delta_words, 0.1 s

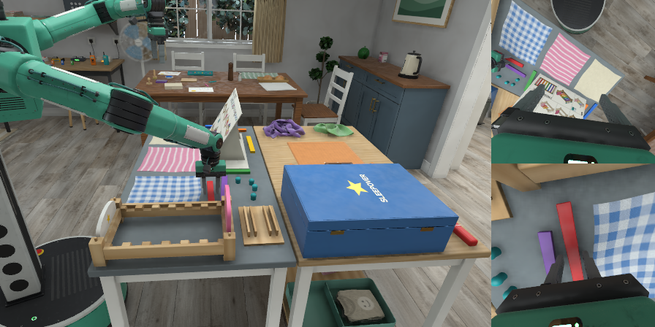R -107 661 1018, 0 100 -1, -99 0 -15, 38. L -359 234 1371, 0 100 0, -47 0 88, 110. Base. Camera 688, 2 47 88, 100 -4 0

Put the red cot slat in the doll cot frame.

R down 1 L right 0 tipaway 0
